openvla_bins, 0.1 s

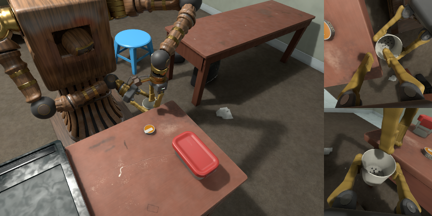R -59 -14 954, 85 52 4, -38 67 -64, 73. L -33 -29 900, -13 73 67, -55 -62 56, 26. Camera 660, 5 -69 -72

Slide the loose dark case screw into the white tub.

128 128 128 128 128 128 162 128 128 123 123 115 127 69
